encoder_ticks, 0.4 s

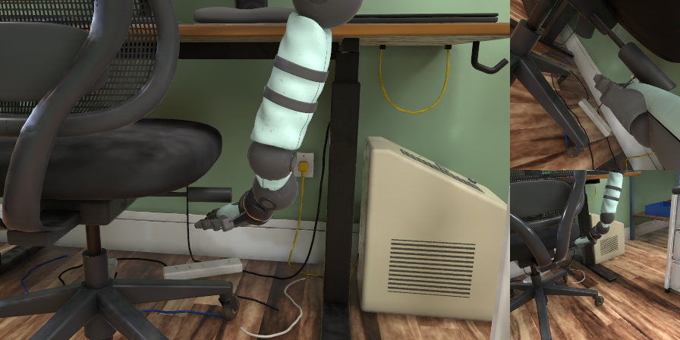R joints 85 -45 36 -36 -29 -141, 103 468 271, 22 16 -96, 46 85 25, 28, tips 55 104 74, 30 140 101, 5 153 102, -20 145 98, -44 120 88. Torso joints 148. Base. Camera -680 14 651, 87 44 -23, 45 -89 0
3013,1534,2454,1638,1715,444,28,55,104,74,30,140,101,5,153,102,-20,145,98,-44,120,88,148,0,0,2048

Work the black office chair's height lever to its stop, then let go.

3008,1445,2615,1585,1631,507,28,56,104,74,30,142,98,5,153,102,-20,144,98,-45,122,85,149,0,0,2048
